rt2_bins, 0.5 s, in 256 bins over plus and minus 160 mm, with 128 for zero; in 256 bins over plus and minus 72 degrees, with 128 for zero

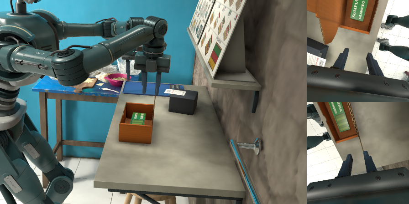R 504 -265 215, 0 6 -100, 98 -18 -1, 30. L 464 42 165, 4 -10 -99, -99 11 -5, 48. Base. Camera 413 -1416 603, 8 93 -35, 100 -6 7

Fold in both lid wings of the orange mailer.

0 139 134 118 128 128 133 185 176 148 140 100 134 127 161 128 128 128
